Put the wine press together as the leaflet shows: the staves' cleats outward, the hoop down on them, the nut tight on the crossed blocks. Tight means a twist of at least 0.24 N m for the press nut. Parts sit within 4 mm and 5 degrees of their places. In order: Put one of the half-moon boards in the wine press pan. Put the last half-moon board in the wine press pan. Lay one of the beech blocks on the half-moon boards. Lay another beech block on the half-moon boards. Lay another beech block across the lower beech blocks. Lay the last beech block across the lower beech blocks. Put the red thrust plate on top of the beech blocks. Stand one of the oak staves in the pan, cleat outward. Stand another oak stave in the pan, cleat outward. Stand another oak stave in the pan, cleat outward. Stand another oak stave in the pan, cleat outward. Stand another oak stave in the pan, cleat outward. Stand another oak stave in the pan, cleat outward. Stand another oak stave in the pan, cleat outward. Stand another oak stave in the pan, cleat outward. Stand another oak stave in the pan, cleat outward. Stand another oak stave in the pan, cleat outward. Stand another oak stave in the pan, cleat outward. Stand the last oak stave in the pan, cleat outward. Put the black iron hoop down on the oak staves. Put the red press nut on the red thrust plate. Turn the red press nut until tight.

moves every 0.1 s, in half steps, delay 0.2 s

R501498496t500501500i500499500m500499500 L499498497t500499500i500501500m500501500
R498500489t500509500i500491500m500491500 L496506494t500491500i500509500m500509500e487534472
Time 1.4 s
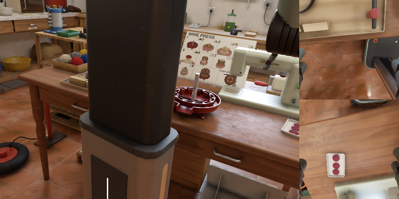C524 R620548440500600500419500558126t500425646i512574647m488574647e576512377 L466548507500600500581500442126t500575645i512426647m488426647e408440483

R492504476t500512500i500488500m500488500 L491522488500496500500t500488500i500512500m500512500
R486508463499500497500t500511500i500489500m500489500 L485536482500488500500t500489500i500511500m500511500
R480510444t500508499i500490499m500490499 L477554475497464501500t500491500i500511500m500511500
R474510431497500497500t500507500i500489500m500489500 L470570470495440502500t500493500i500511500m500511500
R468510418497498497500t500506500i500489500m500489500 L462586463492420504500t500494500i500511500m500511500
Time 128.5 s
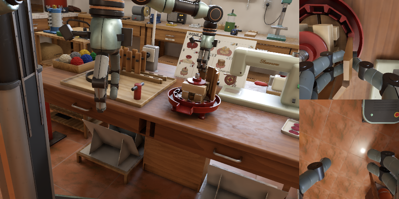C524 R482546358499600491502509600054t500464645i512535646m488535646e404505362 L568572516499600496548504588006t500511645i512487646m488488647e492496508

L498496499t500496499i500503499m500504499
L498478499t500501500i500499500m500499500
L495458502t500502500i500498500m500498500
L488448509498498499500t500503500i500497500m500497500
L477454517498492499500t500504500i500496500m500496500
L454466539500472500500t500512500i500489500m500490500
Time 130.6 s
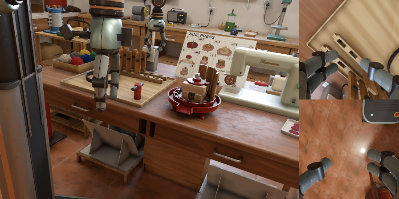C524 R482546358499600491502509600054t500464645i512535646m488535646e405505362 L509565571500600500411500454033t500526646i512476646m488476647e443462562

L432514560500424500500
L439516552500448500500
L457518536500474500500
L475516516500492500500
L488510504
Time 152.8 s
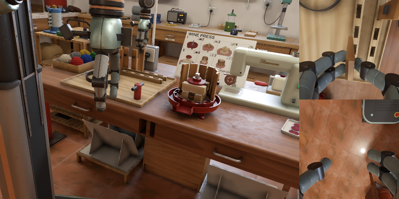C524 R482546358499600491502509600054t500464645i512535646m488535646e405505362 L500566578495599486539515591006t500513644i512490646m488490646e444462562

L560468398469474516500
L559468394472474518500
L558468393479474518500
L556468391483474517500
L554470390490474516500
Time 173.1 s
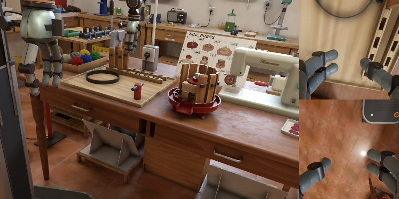C524 R448546369499600491506509599054t500464645i512535646m488535646e371505376 L480569572499600499535501594033t500525646i512476647m488476647e415465573

L445498599501516498500
L454500586
L463502567502504501500
L474506542
L482510521
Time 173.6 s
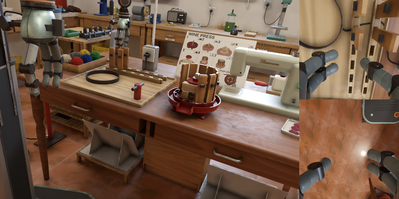C524 R448546369499600491506509599054t500464645i512535646m488535646e371505376 L467569597500600500546500589033t500525646i512476647m488476647e418451578

L491508507
hold
hold
hold
hold
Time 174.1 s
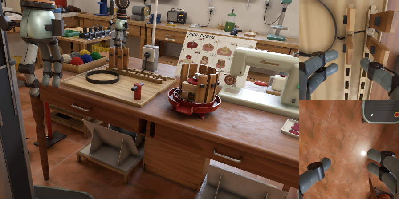C524 R448546369499600491506509599054t500464645i512535646m488535646e371505376 L465571600500600500546500589033t500525646i512476647m488476647e416455577

hold
L497496497
L498496495
hold
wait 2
L500506500t500494500i500505500m500506500
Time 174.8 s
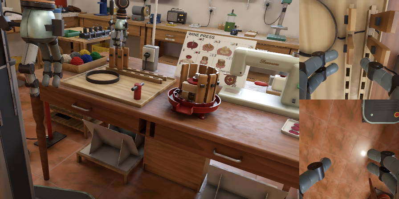C524 R448546369499600491506509599054t500464645i512535646m488535646e371505376 L465571600500600500546500589033t500525646i512476647m488476647e416454577

L499516502
L497524501500498500500t500494500i500505500
L498524499t500494500i500505500m500506500
L498524499t500494500i500505500m500506500
L498522499t500494500i500505500m500506500
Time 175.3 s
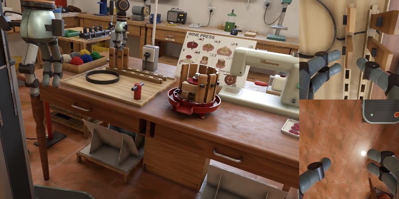C524 R448546369499600491506509599054t500464645i512535646m488535646e371505376 L465576601500600500545501589020t500519646i512481647m488482647e413463574

L499518497t500494500i500505500m500506500
L499512497i500505500m500505500
L498506499t500499499i500505500m500501499
L499504497t500492496i500505498m500507497
Lt500485493i500509496m500511495
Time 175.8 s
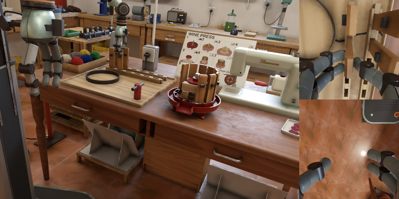C524 R448546369499600491506509599054t500464645i512535646m488535646e371505376 L465580601499600500545500589009t500513646i512487647m488487648e413470571

L498496499t500484492i500509495m500512495
L500478500t500484493i500510496m500512495
L500458500501500498500m500513495
L502450494t500484492i500512495m500514494
L509454486
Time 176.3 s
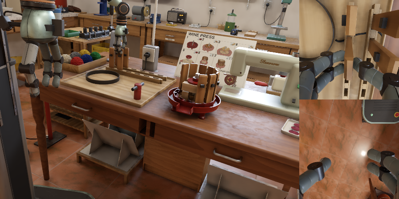C524 R448546369499600491506509599054t500464645i512535646m488535646e371505376 L465577601500600500545500589007t500511645i512487646m488488647e413464574

L529462466
L549474441
L564480417
L575482399497500501500
L574484395
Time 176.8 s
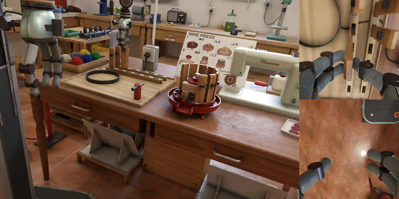C524 R448546369499600491506509599054t500464645i512535646m488535646e371505376 L475568589500600500545500589006t500511645i512487646m488488647e418455577

L575486387
L570488389
L570490387
L568490386
L567490384497500501500
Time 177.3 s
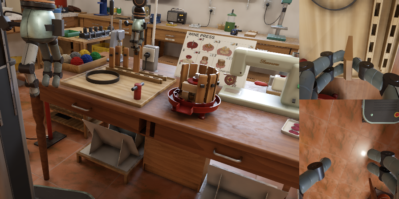C524 R448546369499600491506509599054t500464645i512535646m488535646e371505376 L494565560500600499545501589006t500511645i512487646m488488647e419481564

L567490386
L566490388
L565490385
L565488385
L567488386
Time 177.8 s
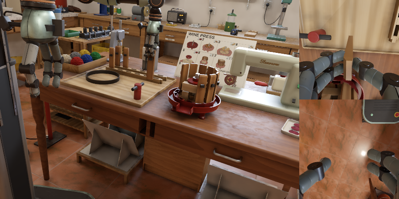C524 R448546368499600491506509599054t500464645i512535646m488535646e371505376 L512563529499600498545503589006t500511645i512487646m488488647e434503536

L568488386498500499500
L568486388497502501500
L571486392
L576488396
L574490406
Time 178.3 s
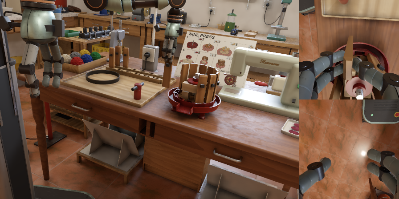C524 R448547368499600491506509599054t500464645i512535646m488535646e371505376 L531560499498600497546504589006t500511645i512487646m488488647e453505506

L568496424
L558504444
L539510467
L523512485i500513495m500515494
L508508496
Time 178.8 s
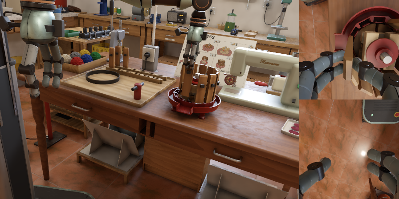C524 R448547368499600491506509599054t500464645i512535646m488535646e371505376 L548561480497600497546504589006t500511645i512487646m488488647e471493492

hold
L498498499
hold
hold
hold
hold
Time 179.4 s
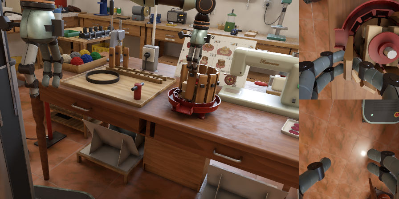C524 R448547368499600491506509599054t500464645i512535646m488535646e371505376 L549562479498600497546504589006t500511645i512487646m488488647e472492491

L497498503
hold
L499498504
hold
hold
hold
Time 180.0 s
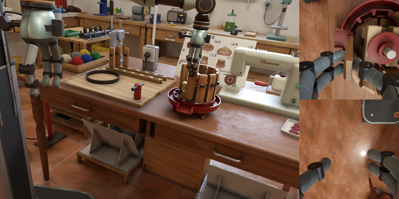C524 R448547368499600491506509599054t500464645i512535646m488535646e371505376 L550563480498600497546504589006t500511645i512487646m488488647e472492492

L496500501498502499500
L496504501496504499500
L496508501
L496512501
L498514499
L498514499
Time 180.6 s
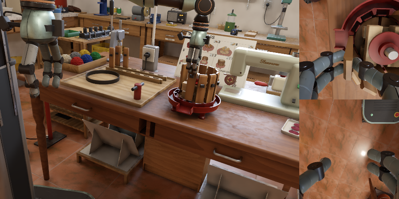C524 R448547368499600491506509599054t500464645i512535646m488535646e371505376 L549565480498600495547505588006t500511645i512487646m488488647e472492492

L498518499
L497524501t500485493i500513494
L497524501
L497522501
L497512501
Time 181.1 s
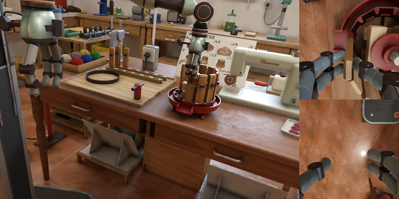C524 R448547368499600491506509599054t500464645i512535646m488535646e371505376 L549571479498600495547505588006t500511645i512487646m488488647e474491492

hold
hold
hold
Lt500492497i500507497m500508497
L498494499t500501500i500501500m500501500
L498478499t500502500i500499500m500499500
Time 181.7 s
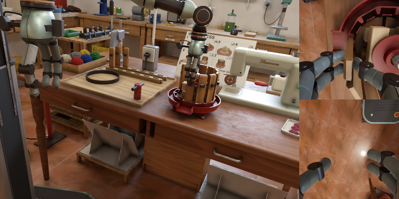C524 R448547368499600491506509599054t500464645i512535646m488535646e371505376 L549572480499600495547505588007t500511645i512487646m488488647e475490492

L497460501t500502500i500497500m500497500
L494452506t500503500i500496500m500496500
L488456515t500508500i500492500m500492500
L477466541t500511500i500491500m500490500
L460478569
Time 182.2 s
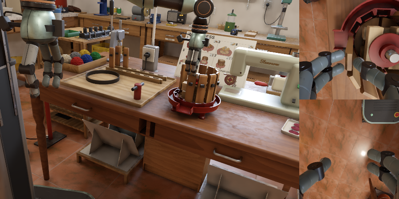C524 R448547368499600491506509599054t500464645i512535646m488535646e371505376 L548564481499600495547505588016t500517646i512483646m488483647e471494493

L445490595
L438496607
L437500609500498500500
L435502610502498501500
L436502607502500501500
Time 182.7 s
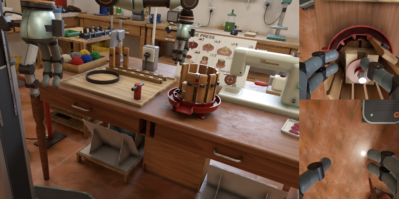C524 R448546368499600491506509599054t500464645i512535646m488535646e371505376 L535561505499600495547505588032t500525645i512476646m488476647e456503511

L435502610
L435504609
L435504610502500501500
L434504608
L436504607501500498500
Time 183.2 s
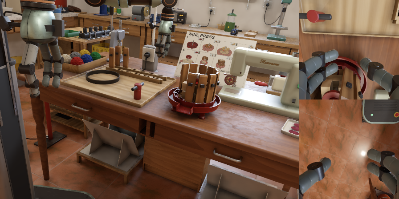C524 R448547368499600491506509599054t500464645i512535646m488535646e371505376 L518562535499600497547503588033t500525645i512476646m488475647e440500538

L433506610
L434504606
L434504608502498501500
L437506605
L434506608
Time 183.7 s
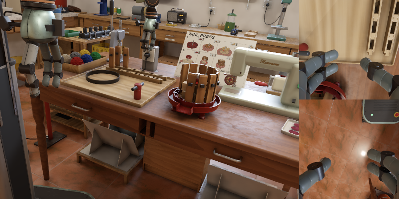C524 R448546369499600491506509599054t500464645i512535646m488535646e371505376 L502564564499600497546503589033t500525645i512476646m488475647e426484561

L434506606503500499500
L434506608
L432508605
L437508598
L441510593
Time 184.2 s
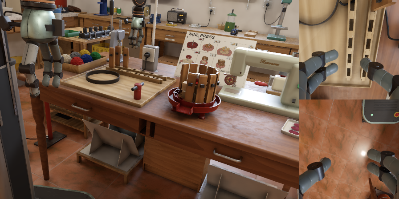C524 R448546369499600491506509599054t500464645i512535646m488535646e371505376 L484567594500600499546501589033t500525645i512476646m488475647e420467572

L448512579
L459512560
L471512539
L481514523
L490508509
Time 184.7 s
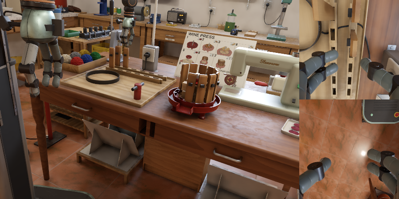C524 R448546369499600491506509599054t500464645i512535646m488535646e371505376 L473570613500600498546502589033t500525645i512476646m488475647e421468572

hold
hold
hold
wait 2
L499496496
hold
